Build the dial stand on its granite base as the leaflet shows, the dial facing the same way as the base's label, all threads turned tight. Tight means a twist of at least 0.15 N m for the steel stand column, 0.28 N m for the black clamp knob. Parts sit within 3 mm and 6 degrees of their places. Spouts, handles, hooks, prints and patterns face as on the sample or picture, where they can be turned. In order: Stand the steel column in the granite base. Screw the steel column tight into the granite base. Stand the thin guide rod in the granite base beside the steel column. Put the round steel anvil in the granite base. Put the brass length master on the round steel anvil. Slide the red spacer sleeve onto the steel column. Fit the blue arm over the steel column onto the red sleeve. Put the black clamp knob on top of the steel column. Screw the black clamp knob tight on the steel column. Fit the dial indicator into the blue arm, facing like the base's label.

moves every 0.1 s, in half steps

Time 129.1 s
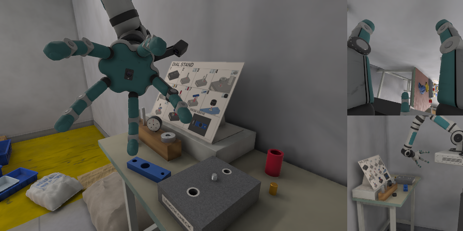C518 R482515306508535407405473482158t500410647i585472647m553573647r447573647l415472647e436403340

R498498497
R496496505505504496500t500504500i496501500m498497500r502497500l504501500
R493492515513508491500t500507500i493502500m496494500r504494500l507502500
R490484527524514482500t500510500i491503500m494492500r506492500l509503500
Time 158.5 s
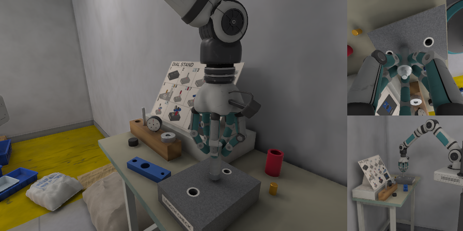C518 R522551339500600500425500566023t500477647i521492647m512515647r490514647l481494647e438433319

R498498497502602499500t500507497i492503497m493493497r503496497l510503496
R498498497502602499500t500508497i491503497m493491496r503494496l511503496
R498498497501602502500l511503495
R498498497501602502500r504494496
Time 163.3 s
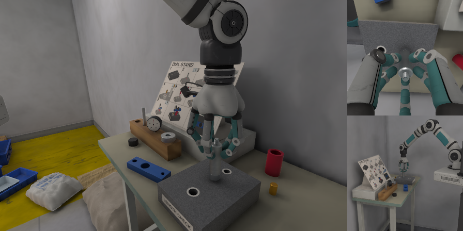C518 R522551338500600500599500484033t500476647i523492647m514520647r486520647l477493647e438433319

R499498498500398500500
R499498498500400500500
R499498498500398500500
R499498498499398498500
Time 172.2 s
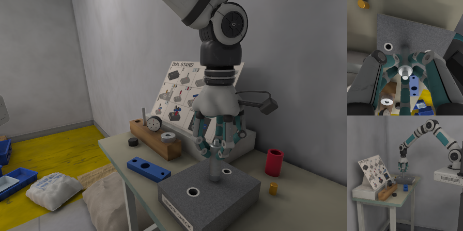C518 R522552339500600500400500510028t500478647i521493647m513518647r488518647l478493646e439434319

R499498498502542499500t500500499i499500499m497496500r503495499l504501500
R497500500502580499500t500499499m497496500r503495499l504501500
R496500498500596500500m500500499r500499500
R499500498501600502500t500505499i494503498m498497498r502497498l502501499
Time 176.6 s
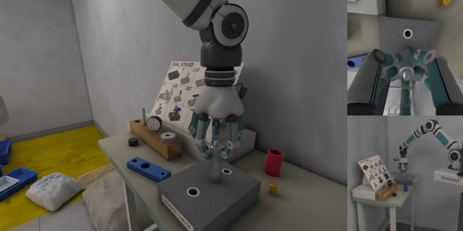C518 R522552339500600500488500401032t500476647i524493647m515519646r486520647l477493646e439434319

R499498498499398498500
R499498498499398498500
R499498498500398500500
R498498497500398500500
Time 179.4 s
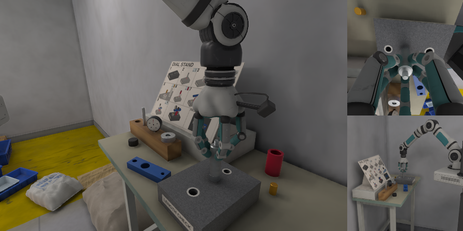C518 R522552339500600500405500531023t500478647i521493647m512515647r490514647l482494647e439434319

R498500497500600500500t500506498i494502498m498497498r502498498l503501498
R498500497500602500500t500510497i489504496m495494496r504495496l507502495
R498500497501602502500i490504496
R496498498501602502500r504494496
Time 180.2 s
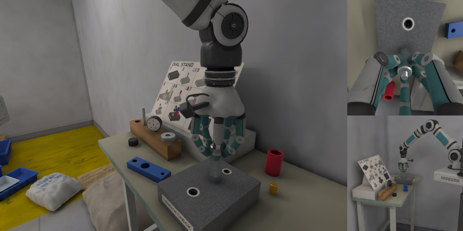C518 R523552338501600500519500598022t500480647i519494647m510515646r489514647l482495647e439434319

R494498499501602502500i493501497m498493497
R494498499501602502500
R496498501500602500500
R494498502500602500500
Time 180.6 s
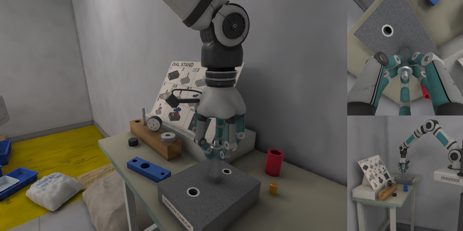C518 R523553338500600500587500549022t500480647i519495647m510516647r489515647l482495646e439434319

R494498502501602502500
R496498501501602502500
R494498502500602500500
R494498502500602500500
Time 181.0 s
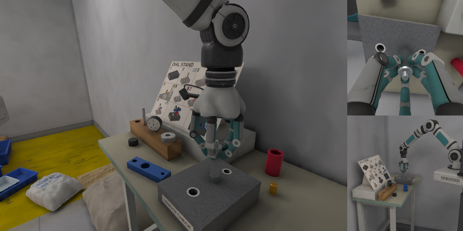C518 R523553338500600500596500473022t500481647i519495647m510516647r489515647l482495646e439434319

R494498502501602502500
R497498502501602502500
R497498502500602500500
R497498502500602500500
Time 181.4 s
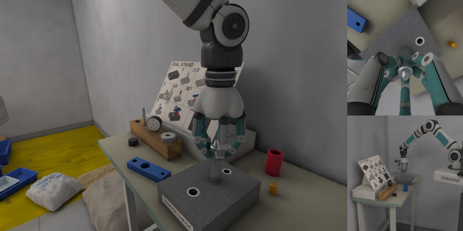C518 R522553338500600500550500413022t500481647i519495647m511516647r489515647l482495646e439434319

R497498502500602500500
R497498502500602500500
R497498502502602499500i492500497m497491496l508501496
R497498502502602499500
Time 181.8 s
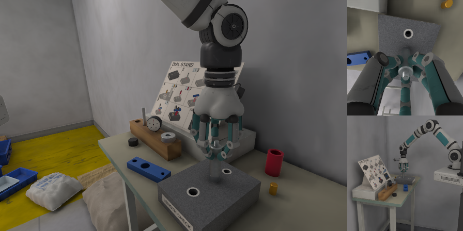C518 R522553338500600500475500403022t500481647i520495647m511516647r490515647l483495646e439434319

R498498501501602502500
R498498501501600502500t500504498i494500497m498494497r503494497l506501497
R498498501500590500500t500501499i498500499m499498499r501498499l502500499
R497498500500572500500t500500499i500501500m500501500r499500500l499500500
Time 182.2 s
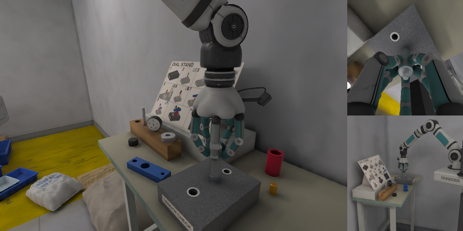C518 R522553338500600500421500439022t500480647i520494647m512516647r490515647l483495646e439434319

R497498500500540500500t500500499i501500500r499501500
Rt500499500m500501500r499501500l499500500
Ri501500500m500501500r499501500l499499500
Rt500497500i503500500m502503500r498503500l497499500
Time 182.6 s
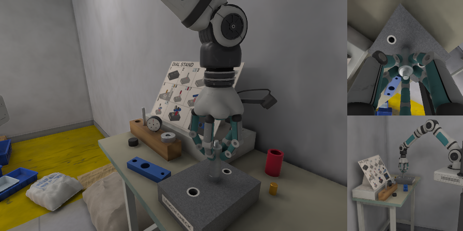C518 R522553338500600500408500461026t500478647i522494648m513517647r489516647l481495646e439434319

Rt500496500i504499500m502504500r497504500l496499500
Ri504499499m502503500l497499500
R499498498500492500500i501499499r498502500
R499498498500466500500t500500499i499500499l499499500
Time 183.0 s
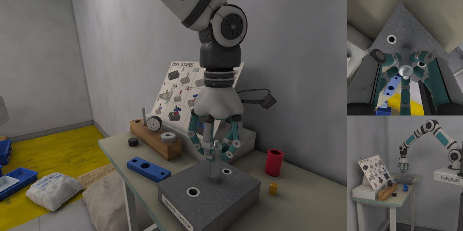C518 R522553339500600500409500458034t500475647i525493647m515520647r487520647l478494646e439434320

R499498498502438499500i498500500m500499499
R499498498502418499500
R499498498500404500500t500501500
R499498498500398500500
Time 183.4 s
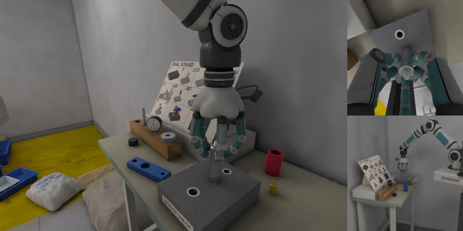C518 R522553339500600500447500415033t500475646i524493647m514519646r486520647l477493646e439434319

R499498498500398500500
R498498497500398500500
R499498498500398500500
R499498498500398500500
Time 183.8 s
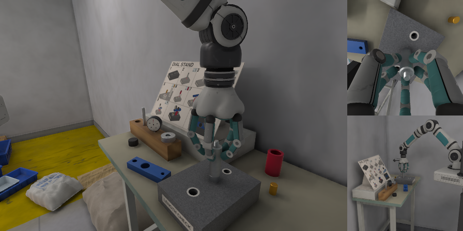C518 R522553339500600500522500403032t500476647i523493647m514519646r486520647l477493646e439434319

R499498498502398499500
R499498498502400499500t500501500i498500500r500498500
R498498497500410500500t500505500i495501500m497497500r502496500l504501500
R498498497500428500500i495501500r503496500
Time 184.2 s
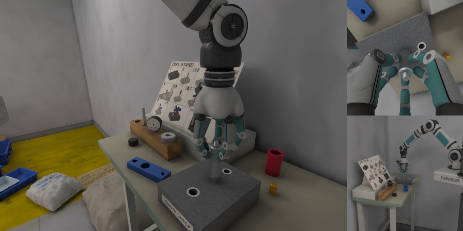C518 R522553339500600501578500437032t500476647i523493647m514519646r486519647l477493646e439434319

R499498498500478500500t500505500i495502500r503496500
R499498498500534500500t500505500i495502499m501500500r501500499l504501500
R499500498500572500500t500505500i495502500l504501500
R499500498500592500500t500501500i498500499m499499500r502498499l500499500
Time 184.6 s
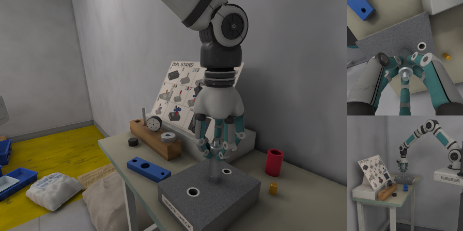C518 R522553338500600500579500438025t500482647i518494647m513518647r487518647l481494647e439434319

R499498498500600500500t500503498i494502497m495495497r505493497l504501498
R499500498500602500500t500505497i491503495m493492496r507490496l507502496
R498500497500604500500t500505497r506491496
R496498498500602500500m493494496r505492496
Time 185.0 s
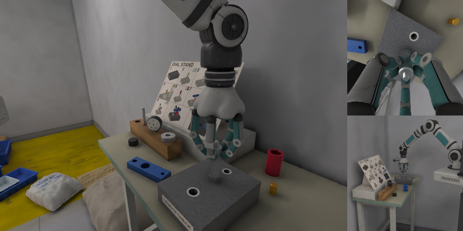C518 R522553339500600500505500400023t500483647i517493647m514516646r489517647l482495646e439434319

R496498498500600500500i492506495m493496496r503492496l506501497
R496498498500586500500i493507495m491496496r502491496l506500497
R496498498500566500500i494509495r500489496l506499497
R496498498500538500500
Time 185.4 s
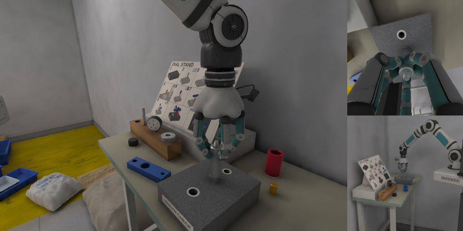C518 R523553339500600500445500417023t500483646i516490646m516514646r491518647l483496645e439434320

Ri495511496m489499497r500489496l506497498
hold
hold
R493498498501504502500t501510494i489515492m483494492r503482491l512502493
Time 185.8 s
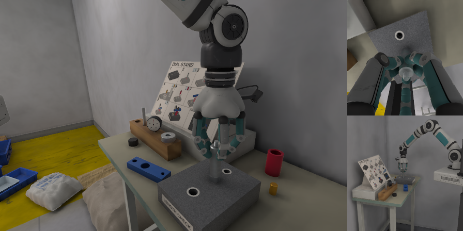C518 R523553339500600500440500420023t500483646i516491646m515515646r490518647l483493646e439434320

R493498498501510502500t501517490i480518485m479485486r509475485l520506487
R496498498500514500500t501520487i475519480m478479481r512472481l524508483
R493498498500518500500t501520487i476520480r511472480
R493498498500530500500t501519488r511471480
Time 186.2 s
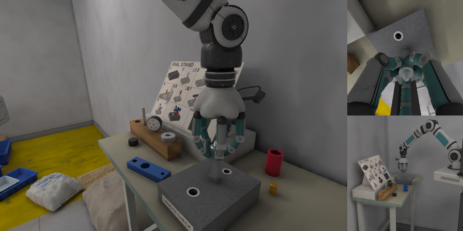C518 R523553339500600500433500426021t500484646i515490646m514515646r491517646l485495645e439434319

R495496496501542502500t501519488i477522480m477480481l524506484
R495496496501546502500t501519488m476481481r509470480l524504484
R495496496500544500500t501519488i478525480m474483481l524502484
R495496496500530500500t501518488i479527480r506468480l524500485
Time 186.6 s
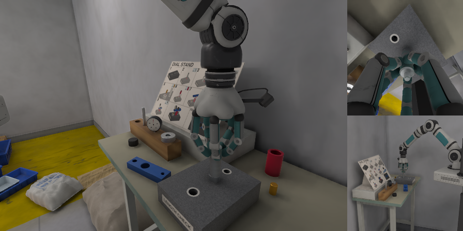C518 R523553339500600500414500449021t500484645i513488646m518512646r494518646l485498644e439434320

Rt501518488i480529480m471485481r504467480l524497485
Rt501518489m469486481l524495485
R494496495t502518489r502466480l525494485
Rt501514492i483522485m476486485r504473485l519500489
Rt500505498i494506497m492495497r502491497l507499497
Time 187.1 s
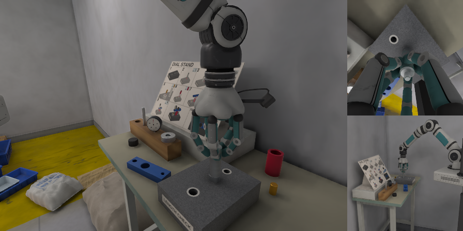C518 R523553339501600500412501453022t500484646i513487646m519511646r495518646l485498644e439434320

R494496495501506502500t500500499i500501500m500501500r500501500l499500500
Rt500500499i501501500m500501500
Rt500500499m499502500r499501500
Ri501502499m499502500r499501500l500500499
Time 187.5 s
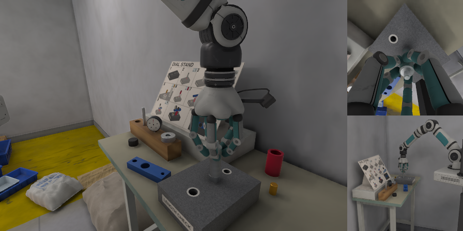C518 R522553339500600501411500455026t500481646i515484646m520513646r494519646l483498645e439434319

Rt500499499i503502499m500503500r498502500l498499499
Rt500494499i508502500m501508500r495504500l493497500
Rt500493499i509502500m499508500r493502500l492495501
Rt500493500i509503500m498506500r493501500l494495502
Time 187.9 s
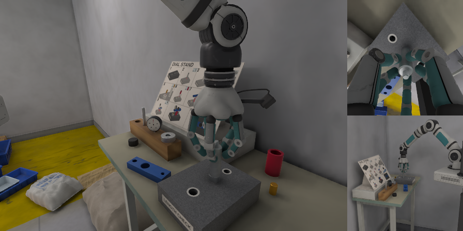C518 R522553338500600501411500455035t500475645i523487646m519520646r489522646l477495645e439434319

Rt500497501i505505501m497503501r495500501l497497502
Ri501505501m497501501
R499494498t500501501l499499501
R499474498
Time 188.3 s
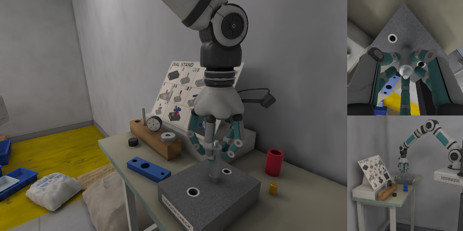C518 R522552339500600500411500455038t500473647i525492647m516522647r485522647l475492646e439434319

R499450498i499501500m498499500r500498500l501500500
R497436500500498500500t500502499i497501499m497497499r502496499l503501499
R493436508500494497500t500506498i492503497m494493497r505492497l508503497
R478450531501482494500t500501500i499500500m500499500r500499500l501500500
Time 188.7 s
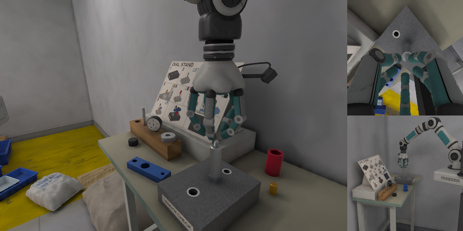C518 R521539340502600501413502452028t500477645i521493645m513518646r488517645l479494645e434429319

R460466554502468489500r499502501
R449478572503458480500
R444486579505452474500l498499501
R444494579504446472500r499501500
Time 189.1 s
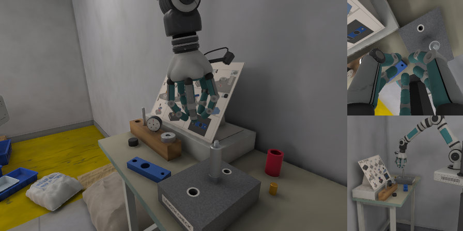C518 R510535357517598506435515426033t500475646i523492646m515519647r486520647l477492646e421420322

R444496579504442472500
R445498583501438474500
R441498586497434480500
R439498590492430486500
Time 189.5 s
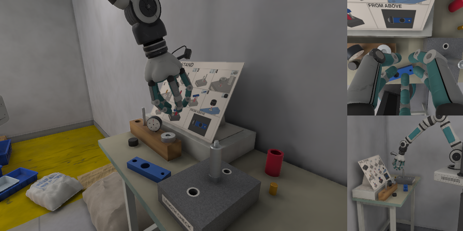C518 R498535376528595516481522404034t500475646i523492646m515520647r485520647l477492647e410415324

R439498592487428490500
R440498594487428492500
R442498593485428496500
R444498589482432503500
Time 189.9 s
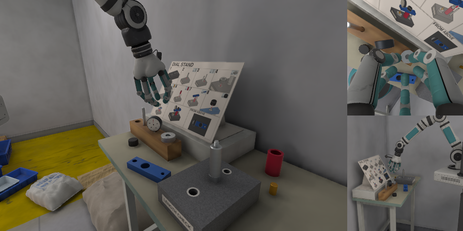C518 R487535395524595519529512405034t500475646i523492646m515520647r485520647l477492647e407415330

R446500585477438509500
R449504582476442515500
R449508580477446517500
R451516578479450515500
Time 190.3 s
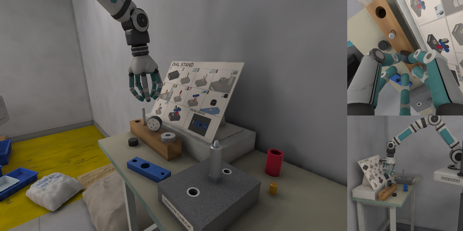C518 R473537416507600507571500430034t500475646i523492647m515520647r485520647l477492647e410422343

R452526573482456513500
R465534551490468510500
R480534527496480505500
R492520509
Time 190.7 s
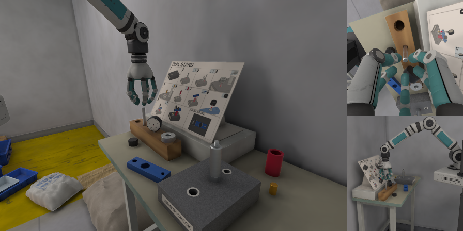C518 R466544425500600500585500447034t500475646i523492647m515520647r485520647l477492647e413430354

R497506500500498500500
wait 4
R500496497
hold
hold
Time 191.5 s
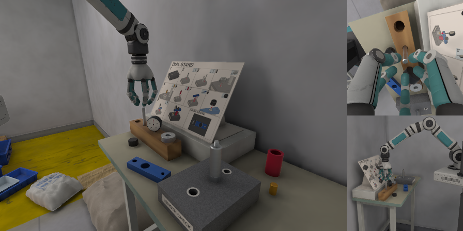C518 R467545425500600500585500447034t500475646i523492647m515520647r485520647l477492647e413431354

hold
R500518497t500503500i497501500m497497500r502497500l503501500
R500536497t500505500i496502500m497496500r503496500l505502500
R499538498i495502500m496496500r503496500
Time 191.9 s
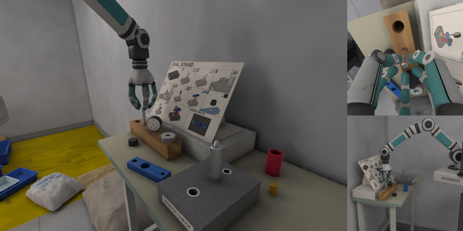C518 R467550425500600500585500447027t500478647i521493647m513517647r487518647l480493647e414433356

R499526498t500505500i495502500m497496500r503496500l505502500
R498512497t500505500i495502500m497496500r503496500l505502500
Rt500505500i495502500m497495500r503495500l505502500
R499498498t500505500i495502500m497495500r503495500l505502500
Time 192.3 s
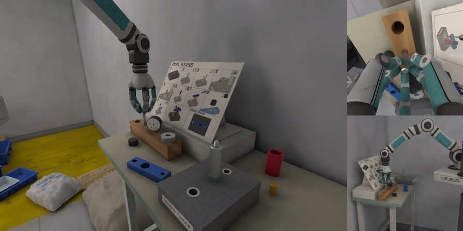C518 R467553425500600500585500447016t500484647i515495647m509513647r490513647l485495647e415434357

Rt500505500i495501500m496495500r503495500l506502500
Rt500505500i494501500m496495500r504495500l506502500
Ri494502499m498498499r504495499l504501499
Rt500503498i495502497m496495497r503496497l506502497
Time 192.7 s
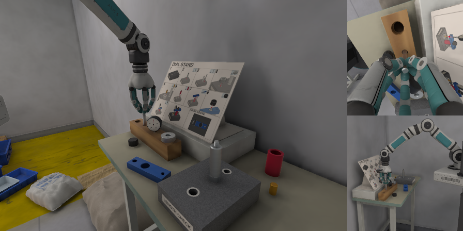C518 R467553426500600500585500447010t500487648i512496648m508510648r492510648l488496648e415434357

Rt500509494i487504491m491488490r508489491l514504491
Rt500515490i480506485m486481485r513482485l522507485
Rt500516490i478507484m485480483r514481484l524507483
R498492497
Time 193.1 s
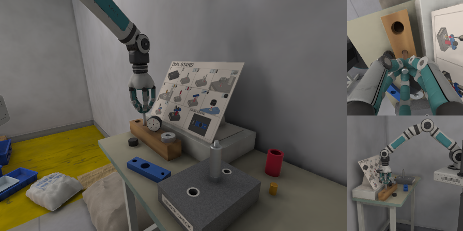C518 R467553426500600500585500447007t500488646i511497646m507509647r493509647l489497647e415434357

R498472497
R500450497l523507484
R499430496
R504418492502502499500
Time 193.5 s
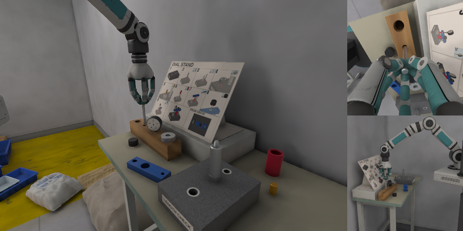C518 R467541425500600500585500447007t500488646i511497646m507509647r493509647l489497647e413431354

R517414475508506494500
R532420452513510491500
R545438432517514485500
R555458422520518483500
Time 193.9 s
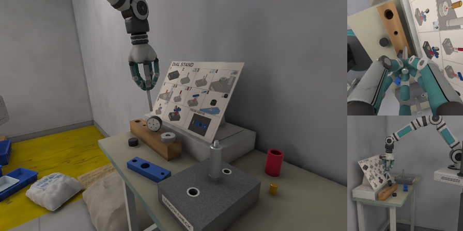C518 R474527417508599509581499441007t500488646i511497646m507509647r493509647l489497647e408421342

R561476418520520480500
R563486414517522480500
R568494407513524483500
R574496401509524488500
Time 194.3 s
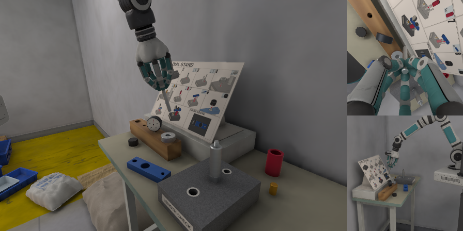C518 R489524398523595519569498428007t500488646i511497646m507509647r493509647l489497647e406415330

R577498399505524494500
R580498396500526497500
R580500396497526502500
R578498400495524506500
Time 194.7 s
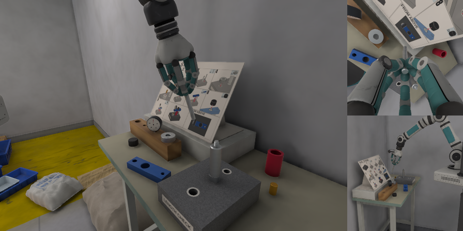C518 R509524373528595515553498415007t500488646i511497646m507509647r493509647l489497647e411415324

R573500407492522513500
R569506415490520520500
R565518420489518526500
R561530425490516527500
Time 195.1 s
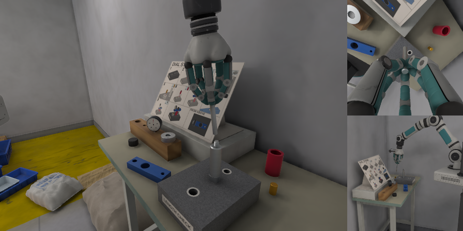C518 R524527355513599505540499408007t500488646i511497646m507509647r493509647l489497647e425423322

R553548434492514523500m486481484r512481484l523507483
R541562448494512519500
R523560468497508512500
R509546486
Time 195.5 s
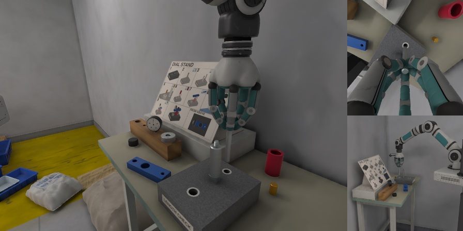C518 R532539346500600501533501406007t500488646i511497646m507509647r493509646l489496647e441436322

R499524496
hold
hold
R499498498500500500500
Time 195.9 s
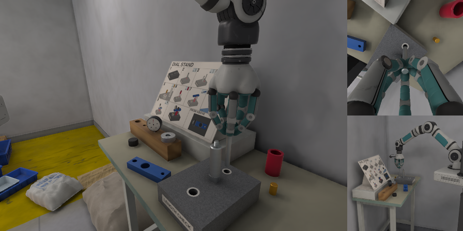C518 R532542345500600501533501406007t500488646i511497646m507509647r493509646l489496647e442437322

R499500498r512481485
R500512497
R500524497
R498524497
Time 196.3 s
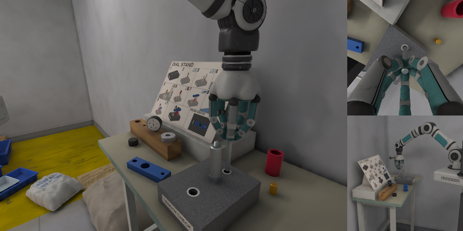C518 R532546345500600501533501405007t500488646i511497646m507509647r493509646l489496647e443439322

R498518497
R499520498
R499526498
R499524498
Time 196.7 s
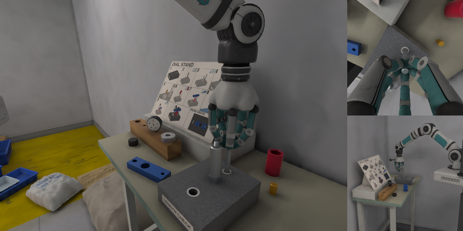C518 R532552345500600501533501405007t500488646i511497646m507509647r493509646l489496647e445441322

R499518498
R499508498
hold
hold
Rt500508496i489503494m493490494r506490494l512504493
